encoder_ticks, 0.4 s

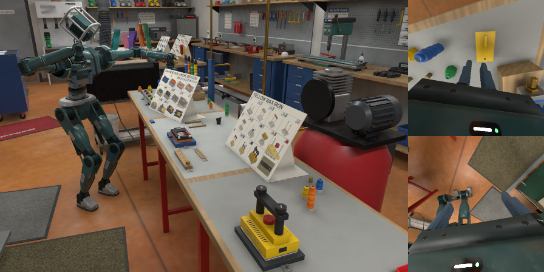R joints 109 75 -86 118 -74 108 -134, 358 -333 232, 0 0 -100, 0 -100 0, 110. L joints 101 80 -108 70 -86 85 98, 409 604 77, -2 0 -100, 95 31 -2, 20. Torso joints 394. Base. Camera 1835 -1767 622, -40 85 -36, 91 42 -1
3291,2898,1074,3386,1204,3272,519,110,3192,2957,823,2846,1070,3013,3160,20,394,0,0,2048

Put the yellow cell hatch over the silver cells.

3291,2898,1074,3387,1204,3273,519,110,3166,2917,748,2699,1136,2939,3227,20,393,0,0,2048
